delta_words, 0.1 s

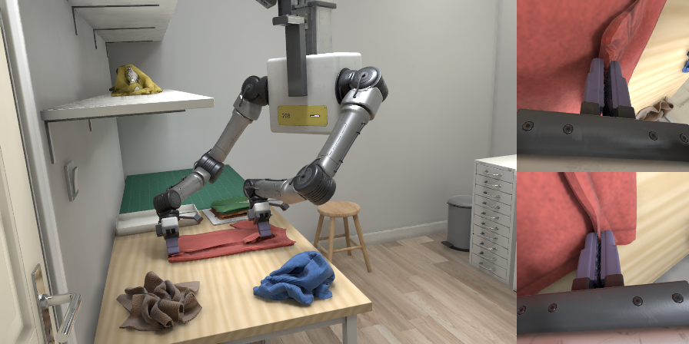R -320 549 1333, 14 83 -53, 18 -55 -82, 3. L -9 543 1425, 14 83 -54, 18 -55 -81, 4. Base. Camera 576, -1 22 98, 100 6 0

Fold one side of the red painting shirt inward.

R down 4 away 1 tipnear 1 close 3 L down 6 away 1 tipnear 1 tipright 1 close 2
